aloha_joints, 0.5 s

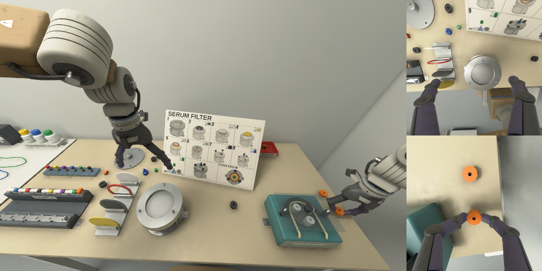R joints 109 68 -125 101 -70 3 -136, 339 -476 38, 0 0 -100, -22 -98 0, 21, tips 0 -20 145, 0 18 146. L joints 132 23 -113 109 -72 33 -96, 362 189 230, 0 0 -100, 0 -100 0, 126, tips 0 75 146, 0 -74 147. Torso joints 473. Base. Camera 109 2 554, 78 4 -63, 4 -100 0
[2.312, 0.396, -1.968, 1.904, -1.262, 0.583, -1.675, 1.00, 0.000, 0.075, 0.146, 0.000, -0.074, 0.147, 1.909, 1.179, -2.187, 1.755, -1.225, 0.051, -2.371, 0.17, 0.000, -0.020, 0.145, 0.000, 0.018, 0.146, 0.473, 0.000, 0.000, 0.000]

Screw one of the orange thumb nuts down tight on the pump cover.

[2.312, 0.397, -1.969, 1.903, -1.262, 0.583, -1.677, 1.00, 0.000, 0.075, 0.146, 0.000, -0.074, 0.147, 2.309, 1.115, -2.266, 1.917, -1.433, 0.260, -2.653, 0.05, 0.000, -0.002, 0.138, 0.000, -0.008, 0.134, 0.473, 0.000, 0.000, 0.000]
